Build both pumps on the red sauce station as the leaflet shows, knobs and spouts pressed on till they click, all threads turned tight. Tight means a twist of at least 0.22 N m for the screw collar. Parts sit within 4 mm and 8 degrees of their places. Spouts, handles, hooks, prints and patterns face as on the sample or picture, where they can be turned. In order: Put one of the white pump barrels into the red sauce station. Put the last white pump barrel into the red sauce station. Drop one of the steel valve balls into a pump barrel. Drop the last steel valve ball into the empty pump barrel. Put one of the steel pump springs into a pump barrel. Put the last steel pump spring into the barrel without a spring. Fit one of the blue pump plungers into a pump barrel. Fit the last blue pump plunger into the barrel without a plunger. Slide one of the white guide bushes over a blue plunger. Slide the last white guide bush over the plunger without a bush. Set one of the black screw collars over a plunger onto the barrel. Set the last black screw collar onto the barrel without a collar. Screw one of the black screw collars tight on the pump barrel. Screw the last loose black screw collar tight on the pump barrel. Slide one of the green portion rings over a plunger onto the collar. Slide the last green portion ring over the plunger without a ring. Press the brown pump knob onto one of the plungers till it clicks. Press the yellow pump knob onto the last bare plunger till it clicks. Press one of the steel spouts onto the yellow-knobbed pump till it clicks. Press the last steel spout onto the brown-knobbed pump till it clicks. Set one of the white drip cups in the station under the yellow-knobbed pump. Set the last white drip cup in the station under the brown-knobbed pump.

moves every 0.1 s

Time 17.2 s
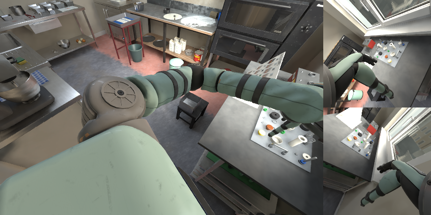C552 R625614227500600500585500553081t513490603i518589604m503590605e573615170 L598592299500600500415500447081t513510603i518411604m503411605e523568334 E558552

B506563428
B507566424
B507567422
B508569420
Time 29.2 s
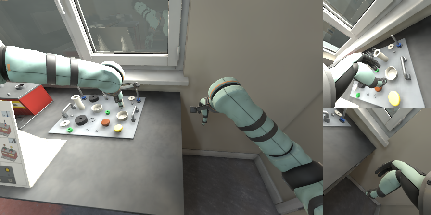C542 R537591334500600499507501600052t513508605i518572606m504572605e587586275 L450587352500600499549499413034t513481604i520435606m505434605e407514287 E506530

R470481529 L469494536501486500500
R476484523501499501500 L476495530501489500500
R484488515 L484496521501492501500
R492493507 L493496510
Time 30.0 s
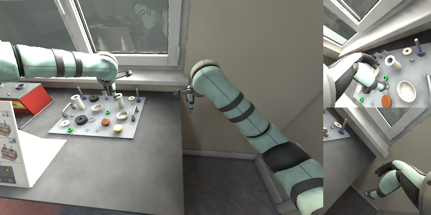C542 R525584346500600500506500600053t513507605i518572606m504572605e575578283 L438586367500600500564500423053t512493605i520428605m505428605e410518290 E506530

B501507500
B502519500
B504532500
B505543500
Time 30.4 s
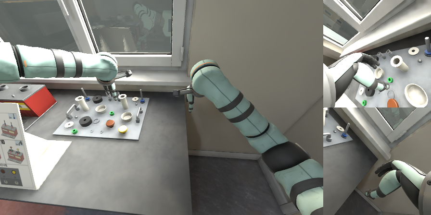C542 R524584346500600500506500600053t513507605i518572606m504572605e575578283 L437585367500600500564500423053t512493605i520428605m505428605e410518290 E506530

B506552500
B507559500
B508561500
L501498498 B508560500
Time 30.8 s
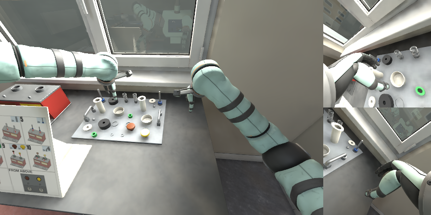C542 R526584346500600500506500600053t513507605i518572606m504572605e576578283 L438586367500600500564500423053t512493605i520428605m505428605e410518290 E506530

B507556501
B506549501
B504540500
B503529500
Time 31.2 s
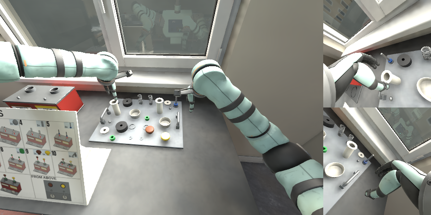C542 R526584345501600500506500600053t513507605i518572606m504572605e579578282 L439586366501600500564499423053t512493605i520428605m505428605e413518289 E506530

B502515500
hold
hold
hold
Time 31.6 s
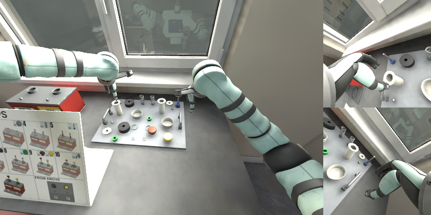C542 R526584345500600500506500600053t513507605i518572606m504572605e575578283 L438585367500600500564500423053t512493605i520428605m505428605e410518290 E506530

hold
hold
hold
hold
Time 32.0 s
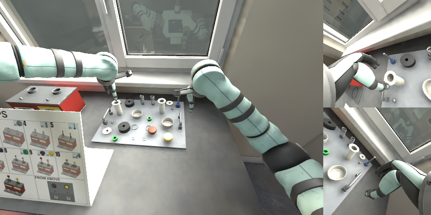C542 R526584346500600500506500600053t513507605i518572606m504572605e576578283 L438586367501600500564500423053t512493605i520428605m505428605e410518290 E506530

hold
L504510498
L505523498
L503524499
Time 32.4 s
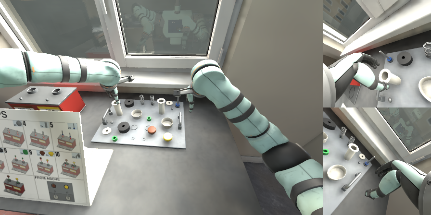C542 R525584346500600500506500600053t513507605i518572606m504572605e575578283 L439593367500600500564500423053t512493605i520428605m505428605e411520292 E506530

L501518499i500503500m500503500
L500509499500499500500t500497499i500505500m500505500
Li500505500m500505500
Lt500497500i500505500m500505500
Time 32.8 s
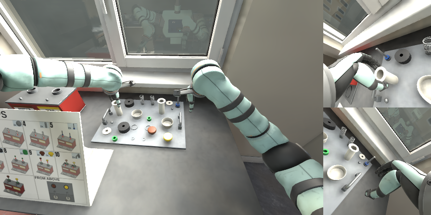C542 R526584346500600500506500600053t513507605i518572606m504572605e575578283 L439597367500600500564500424046t512491604i520433605m505432605e412523293 E506530

L501498498500502500500t500495500i500505500m500505500
L501498499500501500500i500505500m500505500
L500498499t500496500i500505500m500505500
Lt500496500i500505500m500505500
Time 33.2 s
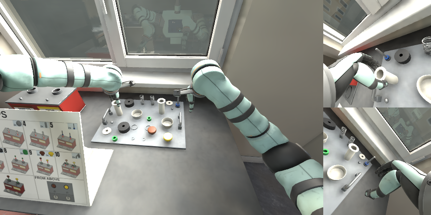C542 R526584346500600500506500600053t513507605i518572606m504572605e575578283 L439597367500600500564499423037t513488605i520438605m505437606e411523293 E506530

Lt500501500i500505500m500501500
Lt500495499i500501499m500502499
Lt501486498i499504499m500505498
Lt502478496i499507498m500509497
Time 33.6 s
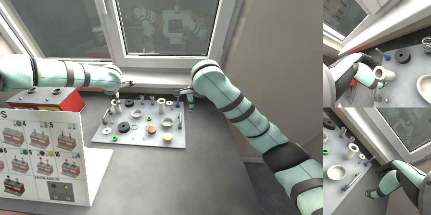C542 R526584346500600500506500600053t513507605i518572606m504572605e575578283 L439597367500600500564500423031t513483604i520440605m505440605e411523293 E506530

Li499508498
L501497498t501483496i499511498m500510497
L501496497i499511498m500511497
hold
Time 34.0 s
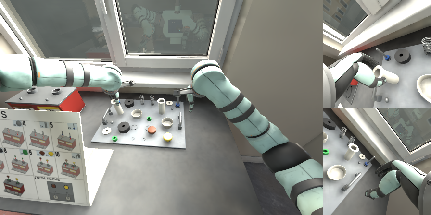C542 R526584346500600500506500600053t513507605i518572606m504572605e575578283 L439596366500600500564500423024t513480604i520443605m506443604e411522293 E506530

hold
hold
L500499499500500501500
L500500499500500502500
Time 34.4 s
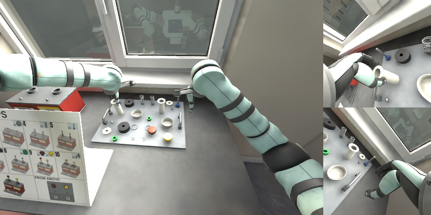C542 R526584346500600500506500600053t513507605i518572606m504572605e575578283 L439596366499600500564500423024t513480604i521444605m506443604e411522293 E506530

L501501499500500503500
L501501498500500503500
L501501498500500503500
L501500499500500503500
